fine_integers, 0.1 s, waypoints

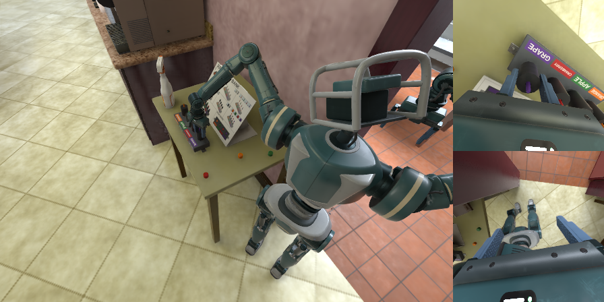R 279 -139 360, -1 0 -100, 0 -100 0, 110. L -42 599 85, 0 0 -100, -2 100 0, 42. Base. Camera -535 -18 907, 47 41 -78, 66 -75 1
27855,-13865,36015,-31389,1,167,11000,-4228,59909,8550,381,-31400,2,4225,0,0,0

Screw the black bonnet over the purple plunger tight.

27907,-13906,35973,-31395,11,3,11000,-3985,59815,8548,-3733,-31198,67,3667,63,-1,6
